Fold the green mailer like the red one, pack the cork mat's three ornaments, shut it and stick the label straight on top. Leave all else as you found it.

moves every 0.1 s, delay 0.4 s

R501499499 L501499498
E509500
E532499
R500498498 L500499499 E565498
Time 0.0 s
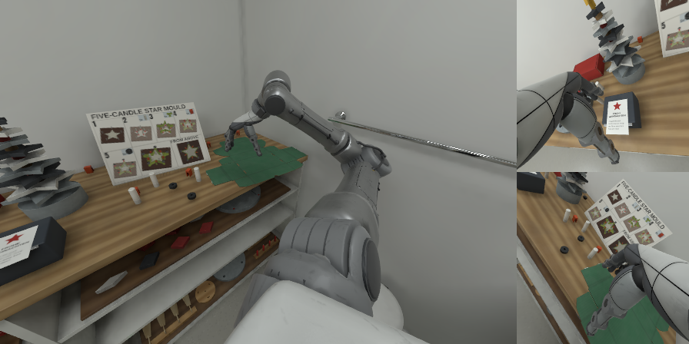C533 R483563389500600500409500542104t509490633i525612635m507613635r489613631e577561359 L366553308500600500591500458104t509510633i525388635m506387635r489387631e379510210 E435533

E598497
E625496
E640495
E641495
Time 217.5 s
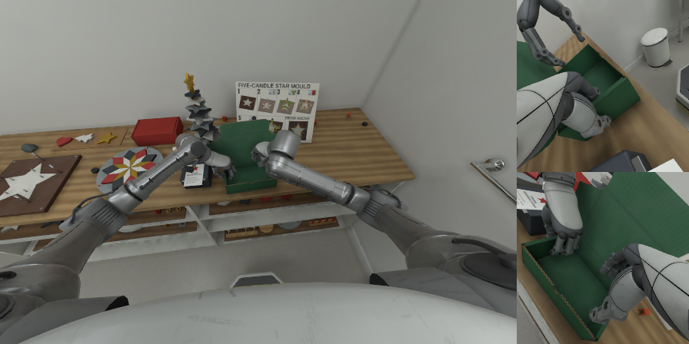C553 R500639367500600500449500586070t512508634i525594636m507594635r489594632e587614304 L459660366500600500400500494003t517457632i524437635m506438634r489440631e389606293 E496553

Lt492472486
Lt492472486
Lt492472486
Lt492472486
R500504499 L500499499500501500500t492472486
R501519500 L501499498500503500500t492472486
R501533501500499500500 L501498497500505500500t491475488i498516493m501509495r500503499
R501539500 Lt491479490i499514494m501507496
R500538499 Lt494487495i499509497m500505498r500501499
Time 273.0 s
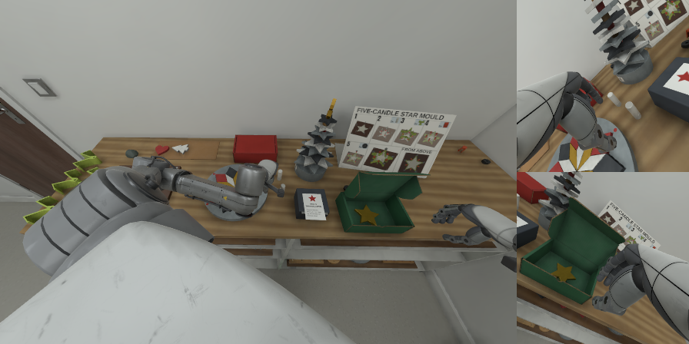C551 R630617298501599514506486599029t515528634i524574636m506574635r488574631e635578178 L506636354507599514464515408047t512492634i516406635m507453580r489456571e406602337 E536551

L456499528499497501500
L456498528499497500500
L455498528499497500500
L456499528499497501500e484453493
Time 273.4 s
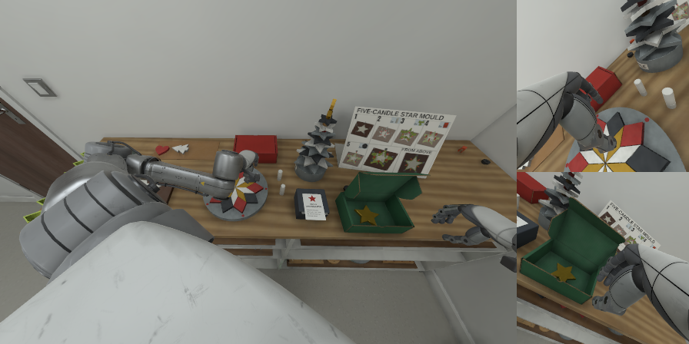C551 R630618298501599514506486599029t515528634i524574636m506574635r488574631e635578178 L487636366506599512468513406047t512492634i516406635m507453580r489456571e387583335 E536551

L456499527499497501500e491455496
L456499527499496501500
L456499527499496500500
L455498528499497500500
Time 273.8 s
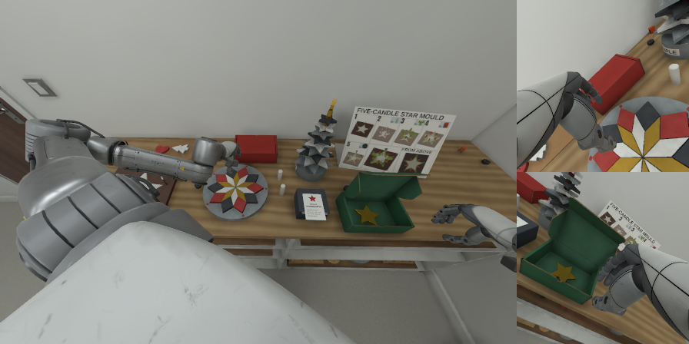C551 R630617298501599514506486599029t515528634i524574636m506574635r488574631e635578178 L469635379505599509472510405047t512492634i516406635m507453580r489456571e376563330 E536551

L455498528499497501500
L456499527499497501500
L456499527499497501500
L456498527499497501500
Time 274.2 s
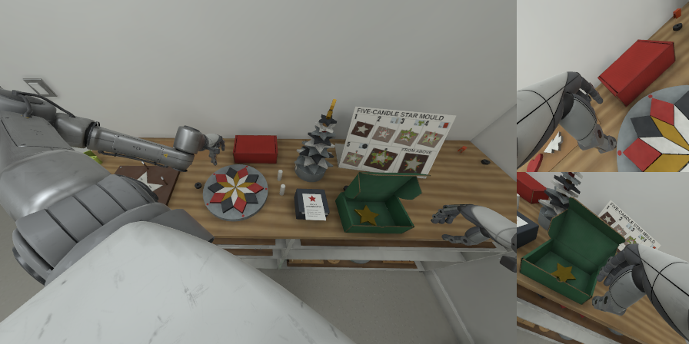C551 R630618298501599514506486599029t515528634i524574636m506574635r488574631e635578178 L450636391504600507476508403047t512492634i516406635m507453580r489456571e372545328 E536551

L456498527499497501500
L456498527499497501500
L456498527499496501500
L456498527499496501500
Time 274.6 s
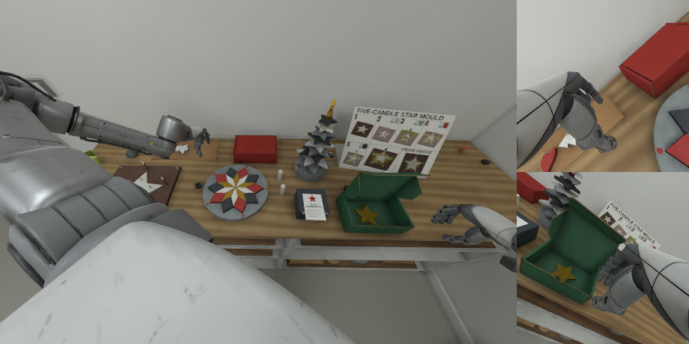C551 R630618298501599514506486599029t515528634i524574636m506574635r488574631e635578178 L431636403503600505480505402047t512492634i516406635m507453580r489456571e372535327 E536551

L456498527499497501500
L457498527499497501500
L459498526500497501500
L462498524500497502500
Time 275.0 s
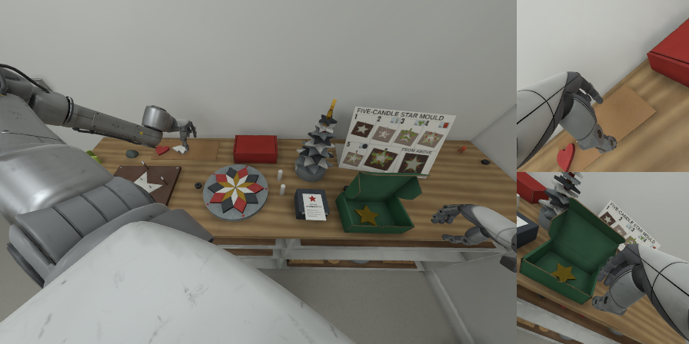C551 R630618298501599514506486599029t515528634i524574636m506574635r488574631e635578178 L412635415502600502485503401047t512492634i516406635m507453580r489456571e373532328 E536551

L474498516499498502500
L490498506
hold
L500499498
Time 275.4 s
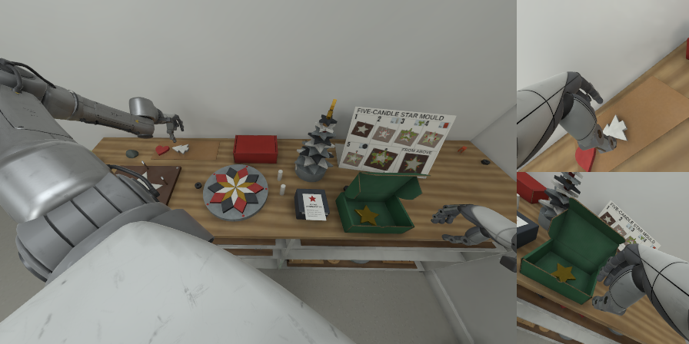C551 R630618298501599514506486599029t515528634i524574636m506574635r488574631e635578178 L394635427502600501489501401047t512492634i516406635m507453580r489456571e376533332 E536551

hold
hold
hold
Le497507498
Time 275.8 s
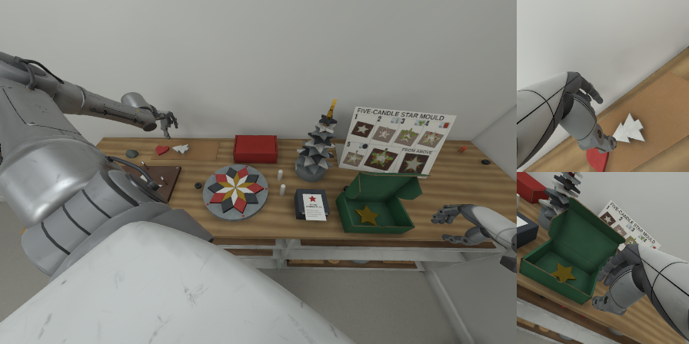C551 R630618298501599514506486599029t515528634i524574636m506574635r488574631e635578177 L387635432500600500491500400047t512492634i516406635m507453580r489456571e379533335 E536551

Le494510494
Le493512493
Le493513493
Le492517492
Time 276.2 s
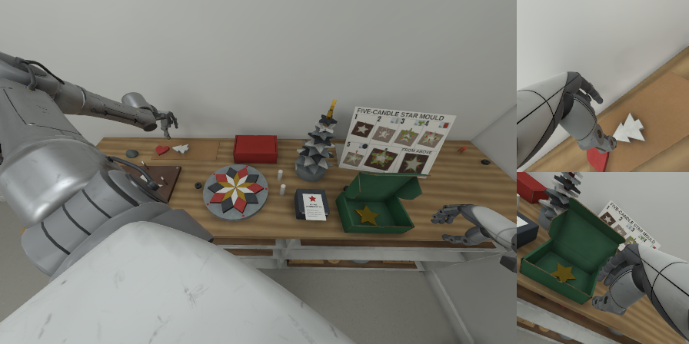C551 R630618298501599514506486599029t515528634i524574636m506574635r488574631e635578177 L387635432500600500491500400047t512492634i516406635m507453580r489456571e379534335 E536551

L501499499e491521490
Le490526489
Le491529487
Le492536487
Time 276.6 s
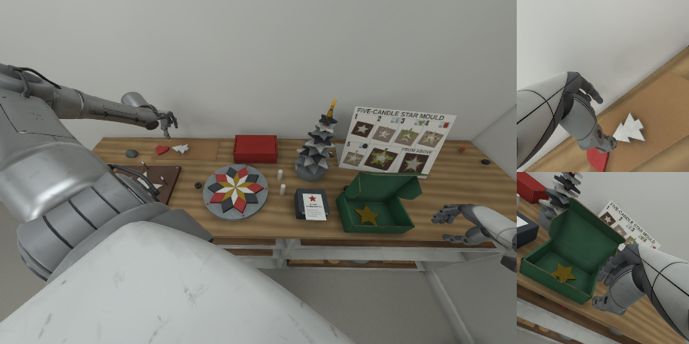C551 R630617298501599514506486599029t515528634i524574636m506574635r488574631e635578178 L387635432500600500491500400047t512492634i516406635m507453580r489456571e376538332 E536551

Le494541486
L500498499e498545488
Le502547488
L500498499501500500500e507549491
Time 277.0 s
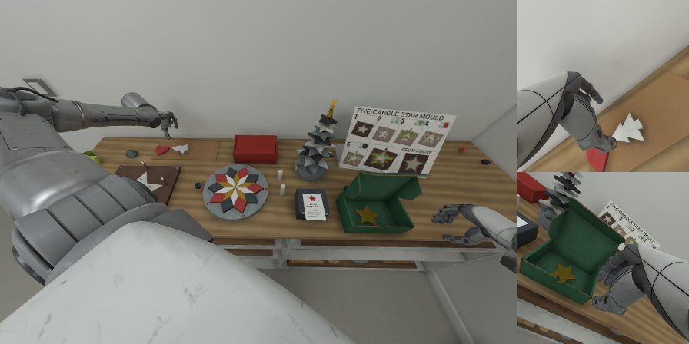C551 R630618298501599514506486599029t515528634i524574636m506574635r488574631e635578177 L387635432500600500491500400047t512492634i516406635m507453580r489456571e372548327 E536551

Le512550493
Le517548497
Le522547500
Le523538503
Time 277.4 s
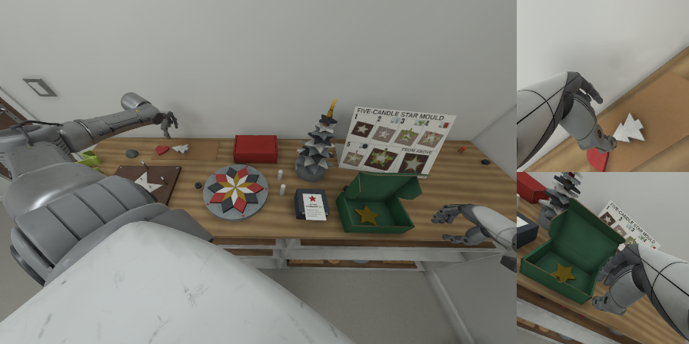C551 R630617298501599514506486599029t515528634i524574636m506574635r488574631e635578178 L387635432500600500491500400047t512492634i516406635m507453580r489456571e371566321 E536551

hold
hold
hold
L500501498
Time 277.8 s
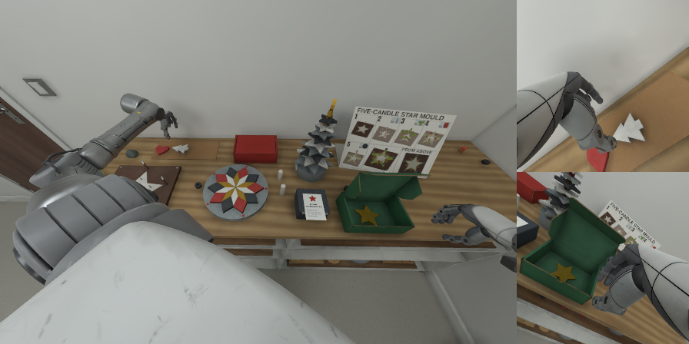C551 R630617298501599514506486599029t515528634i524574636m506574635r488574631e635578178 L387635432500600500491500400047t512492634i516406635m507453580r489456571e377586319 E536551

L501516498
L502533498500501500500
L502540499
L501538499500501500500
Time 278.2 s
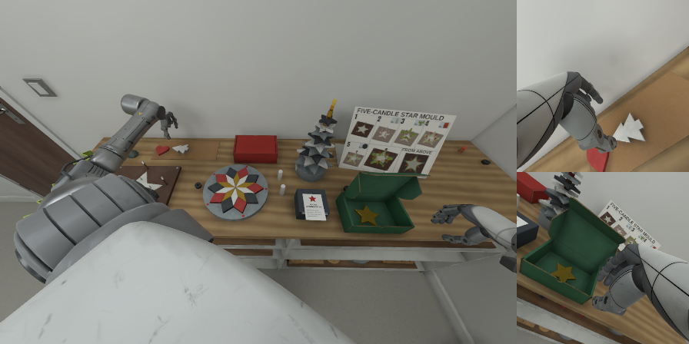C551 R630618298501599514506486599029t515528634i524574636m506574635r488574631e635578178 L387635432500600500491500400047t512492634i516406635m507453580r489456571e380591319 E536551

L501532498
L501526498
L500523498
L500521498
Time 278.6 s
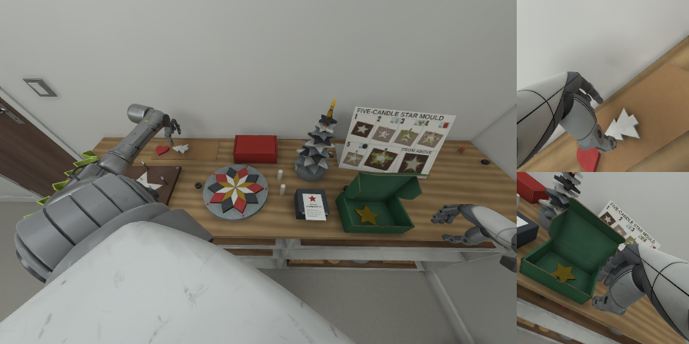C551 R630618298501599514506486599029t515528634i524574636m506574635r488574631e635578178 L387647432500600500490500401047t512492634i516406635m507453580r489456571e383596319 E536551

L500513499
hold
hold
Li500503500
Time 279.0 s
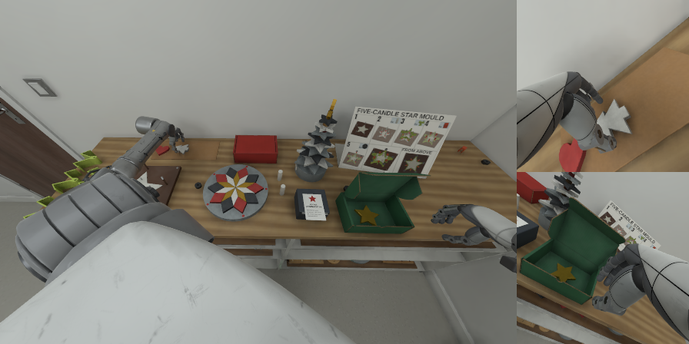C551 R630618298501599514506486599029t515528634i524574636m506574635r488574631e635578178 L387660432500600499489500401047t512492634i516406635m507453580r489456571e387600320 E536551

Lt501497500i500506500
Li500506500
Lt501496500i500506500
Lt501497500i500505500
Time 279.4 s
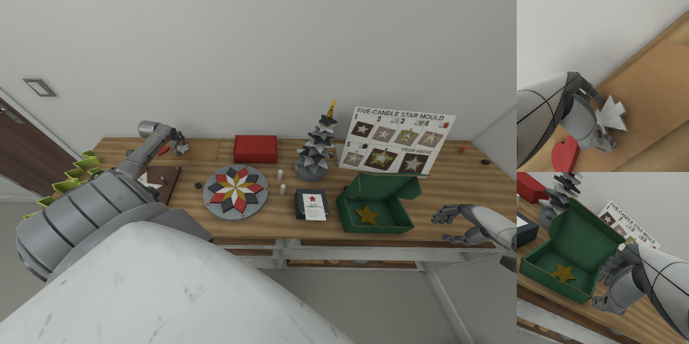C551 R630618298501599514506486599029t515528634i524574636m506574635r488574631e635578177 L387664432500600500489500401047t512492634i516406635m507453580r489456571e389602320 E536551

Lt501497500i500505500
Lt501497500i500505500
Li500505500
Lt501497500i500505500
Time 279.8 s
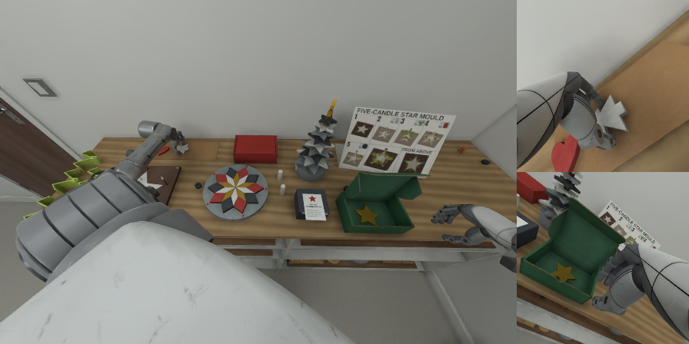C551 R630618298501599514506486599029t515528634i524574636m506574635r488574631e635578178 L387664432500600500489500401040t512489634i516413635m507453580r489456571e389602320 E536551

Li500504500
Lt501497500i500504500
Lt501496500i500501500
Li500499500
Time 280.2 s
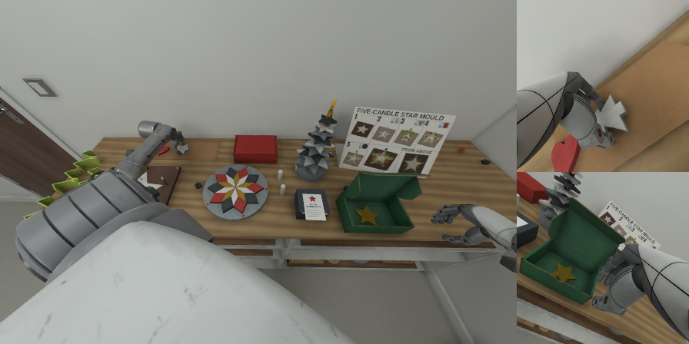C551 R630618298501599514506486599029t515528634i524574636m506574635r488574631e635578178 L387664432500600500489500401033t513486634i516419635m507453580r489456571e389602320 E536551

Lt500496500i500505499
Lt501486498i502516497m500500497r500500498
Lt502476495i503526493r500500497
Lt502474493i503525492m500500496r500500497
Lt502472493i503526492m500500497r500500497
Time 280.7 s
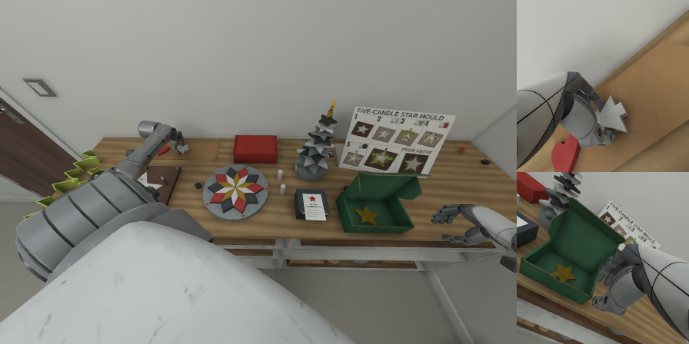C551 R630618298501599514506486599029t515528634i524574636m506574635r488574631e635578178 L387664432500600500489500401029t513482634i516421635m507453580r489456571e389602320 E536551

Lt502472493m500500497r500500497
Lt502472493i504527491m500500497r500500497
Lt502471492m500500497r500499497
Lt502471492m500500497r500499497
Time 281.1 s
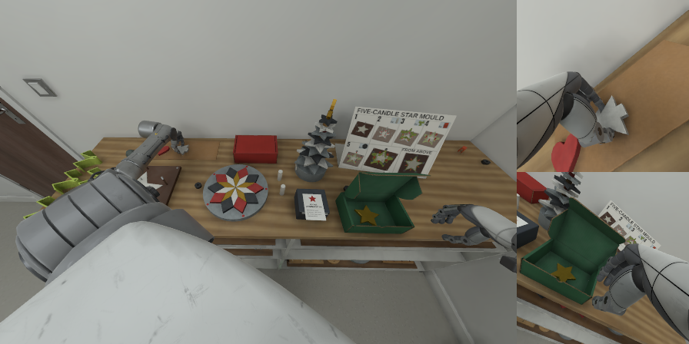C551 R630618298501599514506486599029t515528634i524574636m506574635r488574631e635578178 L387664432500600500489500401022t514478634i517427635m507453577r489456568e389602320 E536551

Lt502471492m500500497r500499497
L501498498t502472492m500500497r500499497
L502498498t502472492m500499497
Lt502472492r500499499
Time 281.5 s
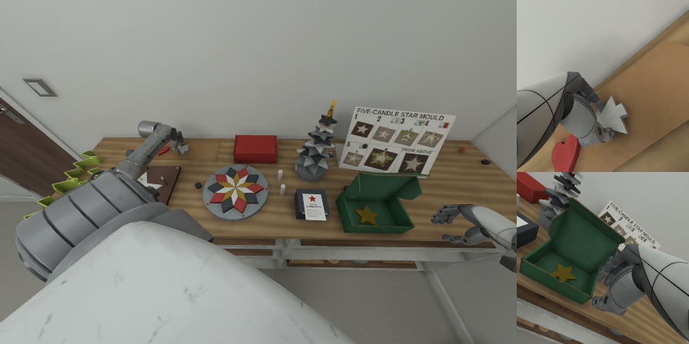C551 R630618298501599514506486599029t515528634i524574636m506574635r488574631e635578178 L387664432500600500489500401021t514478634i516427635m507453573r489456564e389602320 E536551

Lt502472492m500499499r500499499
Lt502472492
Lt502472492
L500490499t502472492
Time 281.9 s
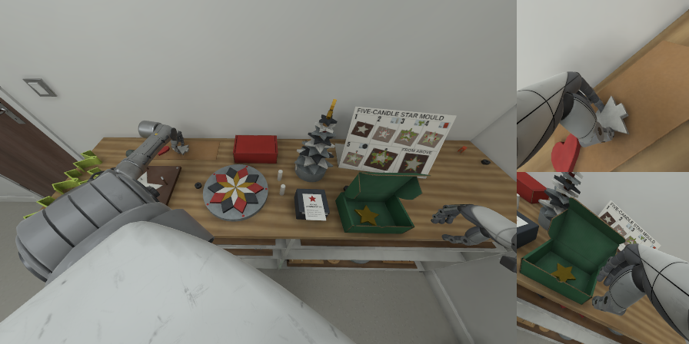C551 R630618298501599514506486599029t515528634i524574636m506574635r488574631e635578178 L388664431500600500489500401021t514478634i516427635m507453569r489455561e389602320 E536551

L500474499t501472492
L501462497t501472492
L504458495t501472492
L513462490501501500500t501472492
L525469483501502500500t501472492
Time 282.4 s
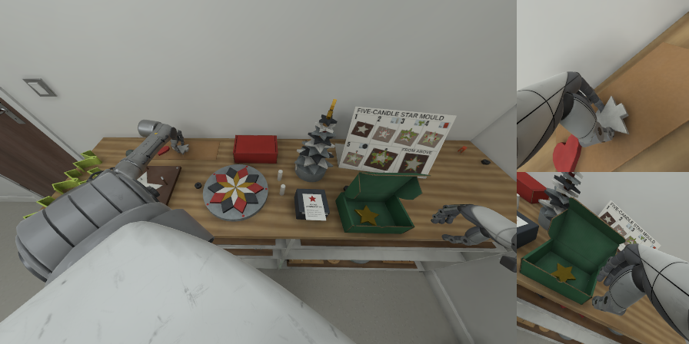C551 R630618298501599514506486599029t515528634i524574636m506574635r488574631e635578177 L388661431500600500489500401022t514477634i516427635m507452568r489454560e388601319 E536551

L536480476501503499500t501472492
L542490472501503499500t501472492e499515480
L545497469501503499500t501472492
L546498469501503499500t501472492
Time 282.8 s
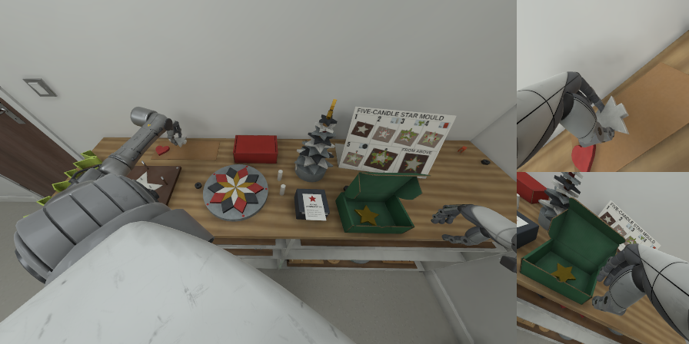C551 R630618298501599514506486599029t515528634i524574636m506574635r488574631e635578177 L392645429500600501488501401022t514477634i516427635m507452568r489454560e383597317 E536551

L546498469501503499500t501472492
L546499469501503499500t500472492
L546498469501504499500t500472492
L546498469501504498500t500472492
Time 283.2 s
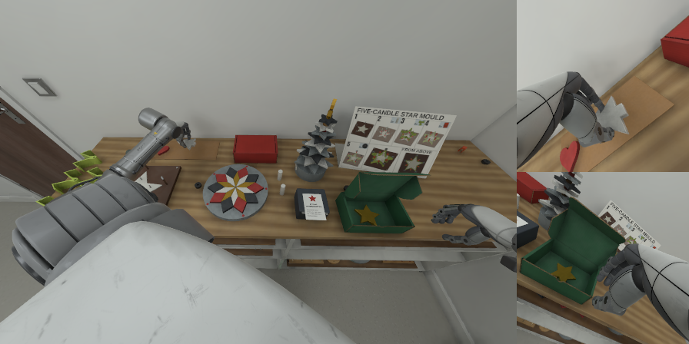C551 R630617298501599514506486599029t515528634i524574636m506574635r488574631e635578178 L409641417500600503484503401022t514477634i516427635m507452568r489454560e381602308 E536551

L546498469501503498500t500472492
L545499469501503499500t500472492
L545499470501503499500t500472492
L545498470501504499500t500472492
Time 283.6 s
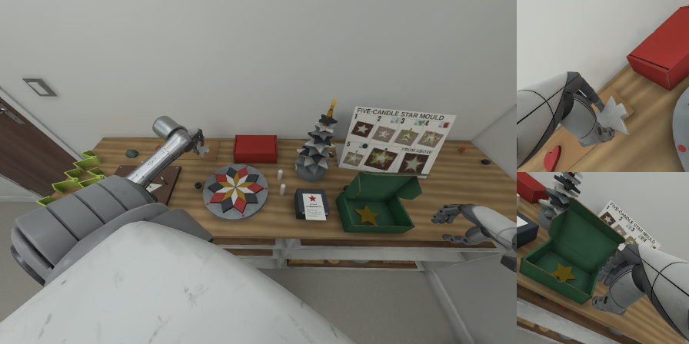C551 R630617298501599514506486599029t515528634i524574636m506574635r488574631e635578178 L428640405501600506480506402022t514477634i516427635m507452568r489454560e383609301 E536551

L545498470501504499500t500472492
L545498470501503499500t500472492
L545498470501503499500t500472492
L545498470501503499500t500472492
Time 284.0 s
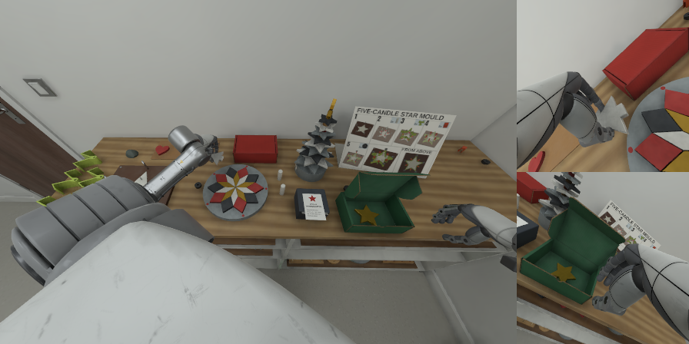C551 R630617298501599514506486599029t515528634i524574636m506574635r488574631e635578178 L448640392503600508476508403022t514477634i516427635m507452568r489454560e389616296 E536551

L545498470501503499500t499472492
L544498470501503499500t499472492
L544498470501504499500t499472492i505527490
L544498470501504499500t499472492
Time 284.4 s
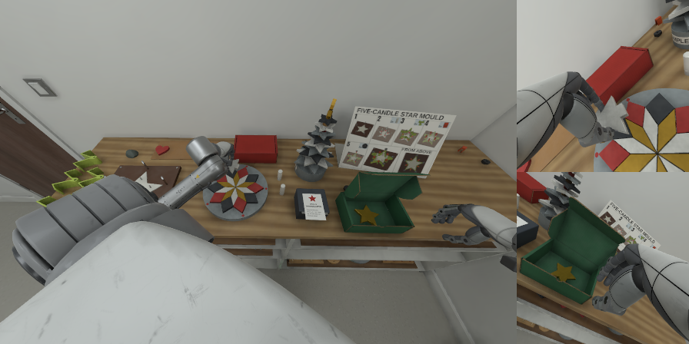C551 R630617298501599514506486599029t515528634i524574636m506574635r488574631e635578178 L465639381503599510472510405022t514477634i516427635m507452568r489454560e397623294 E536551

L544498470501503499500t499472492
L544498470501503499500t499472492e533513500
L544498470501503499500t499472492e533511500
L543498471501503499500t499473492
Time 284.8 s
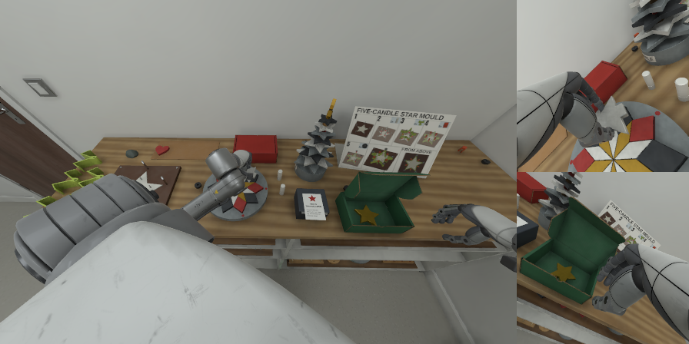C551 R630617298501599514506486599029t515528634i524574636m506574635r488574631e635578178 L486639367505599512467513406022t514477634i516427635m507452568r489454560e409630293 E536551

L543498471501504499500t499473492
L544498470501504499500t499473492
L544498470501503499500t499472492
L544498471501503499500t499473492e536504499
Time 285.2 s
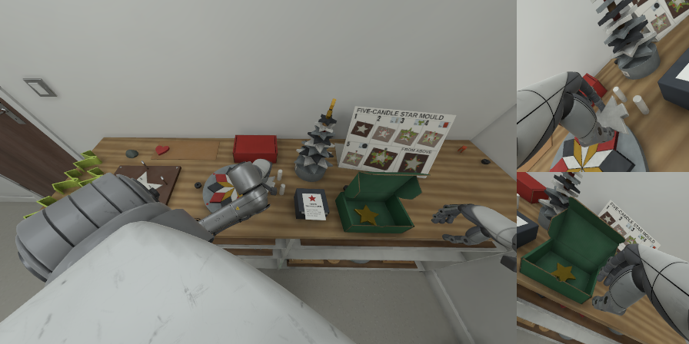C551 R630617298501599514506486599029t515528634i524574636m506574635r488574631e635578178 L505638354506599514464516408022t514477634i517427635m507452568r489454560e423636292 E536551

L543498471501503499500t499473492e529500513
L543498471501503499500t499473493e530499512
L542498471501503499500t499473493e535500502
L543498470501504499500t499472493e538500494
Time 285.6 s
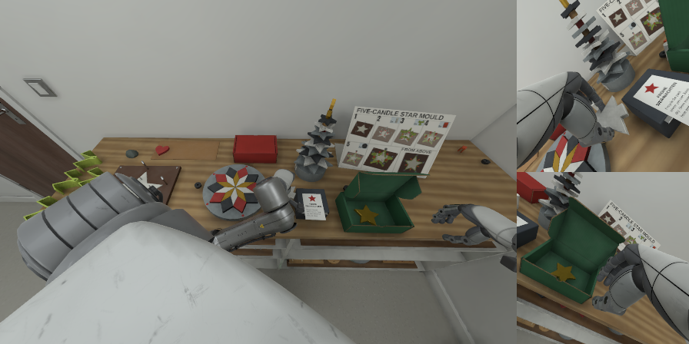C551 R630618298501599514507486599029t515528634i524574636m506574635r488574631e634578178 L525637342508598516460518410022t514477634i517427635m507452568r489454560e439640289 E536551

L544498470501504499500t499472492e538499492
L544498470501503499500t499472492e538497491
L543497471501503499500t499472492e537495491
L543497471501503498500t499472492e536493501
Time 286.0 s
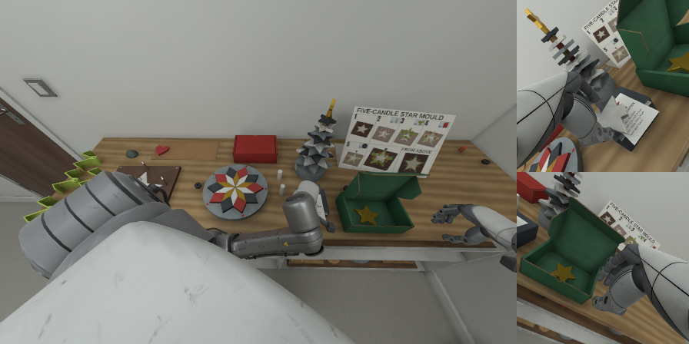C551 R630618298501599514506486599029t515528634i524574636m506574635r488574631e634578178 L544637329509598518456520413022t514478634i517428635m507452568r489454560e453640291 E536551

L544498474500503499500t499472492e537488520
L547499481500503499500t499472492e540481534
L550499491t499472493e543475539
L550499501499502500500t499472493e544470540
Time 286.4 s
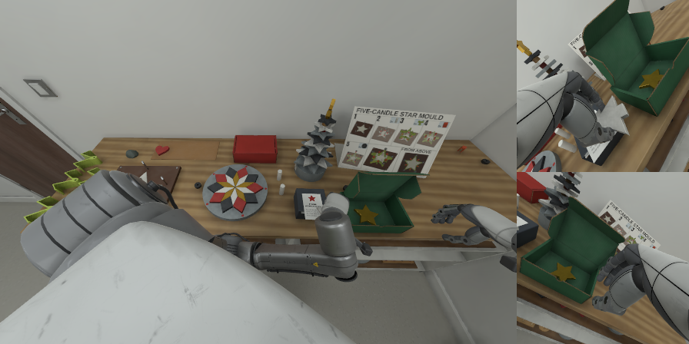C551 R629618298501599514507486599029t515528634i524574636m506574635r488574631e634578178 L563636317510597520452522415022t514478634i517428635m507452568r489454560e469639287 E536551

L550499509498501500500t499472492e544465539
L550500514497501500500t499472492e542460537
L545503521495501501500t500472492i503526491e537458536
L537508532492500504500t499472492e530457537
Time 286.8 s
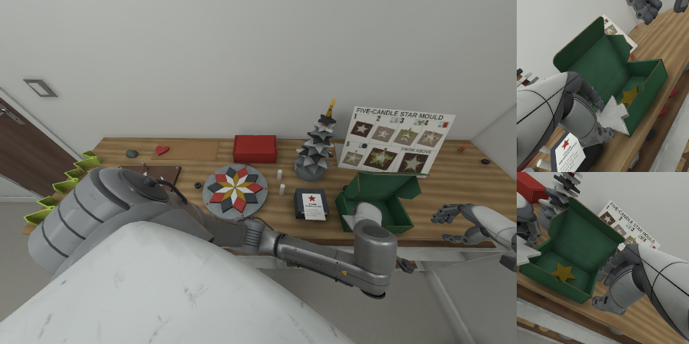C551 R629618298501599514506486599029t515528634i524574636m506574635r488574631e634578178 L584637310512597521450524417022t514478634i517428635m507452568r489454560e486632298 E536551

L526516538490500505500t500472492e520465531
L515525536489500505500t500472492e510480518
L507533527490500504500t499472492e504493505
L501537515493500502500t499472492i504527490e500502497
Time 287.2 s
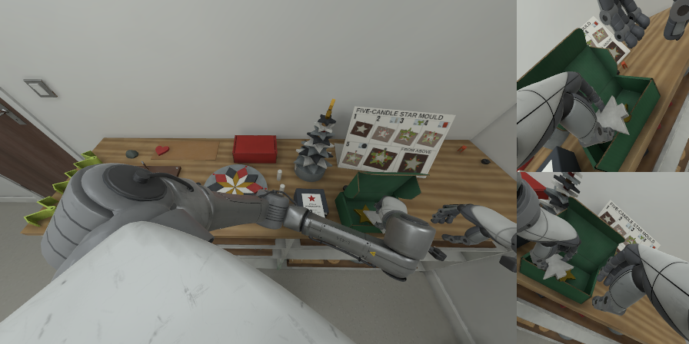C551 R629618298501599514507486599029t515528634i524574636m506574635r488574631e634578178 L605639317509598516448518416022t514478634i517428635m507452568r489454560e504616313 E536551

L498533506496500501500t499472492e499503497
L497525502t500472492e500498502
L498514502t499472492e501495505
L498505501t499472492
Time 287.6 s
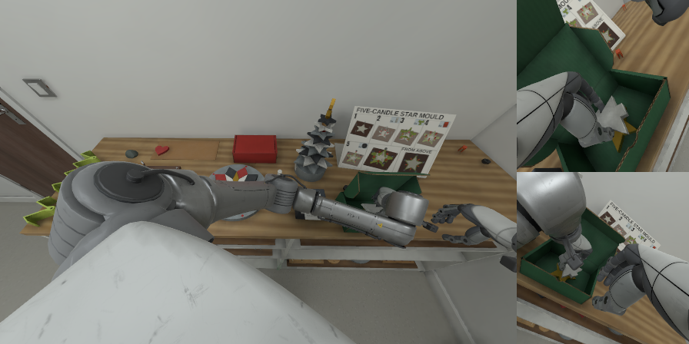C551 R629617298501599514506486599029t515528634i524574636m506574635r488574631e634578178 L611651329500600502448502415022t514478634i516427635m507452568r489454560e510606321 E536551

Lt499472492
Lt499472492
Lt499472492
Lt499472492
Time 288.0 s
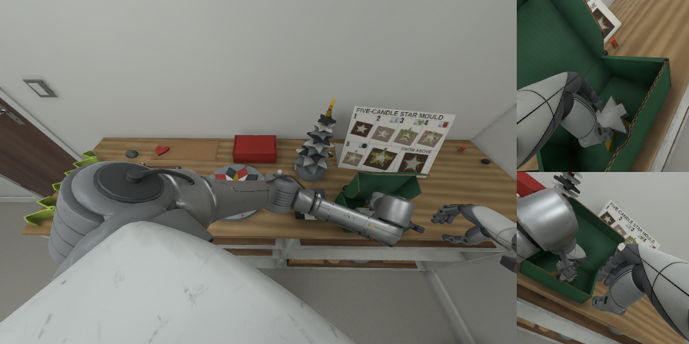C551 R629618298501599514506486599029t515528634i524574636m506574635r488574631e634578178 L611660330499600500448500415022t514478634i516427635m507452568r489454560e509606321 E536551

Lt499472492
L497499501t499472492
Lt499472492
Lt499472492
Lt499472492
Lt498472492
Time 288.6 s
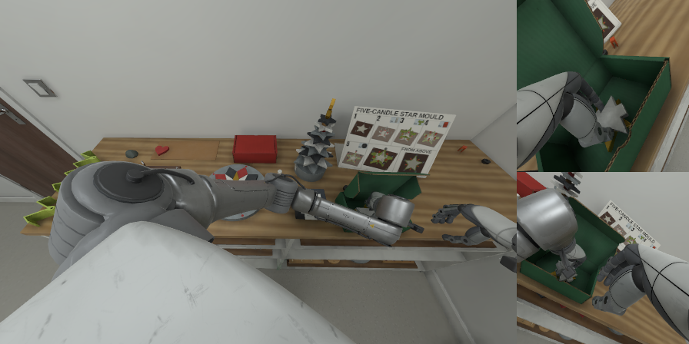C551 R629618298501599514506486599029t515528634i524574636m506574635r488574631e634578178 L611660330500600500448500415022t514478634i516427635m507452568r489454560e509606322 E536551

Lt499479495i504521494
Lt499493499i501507499
Lt500501500i500499500
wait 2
Lt500501500i500499500
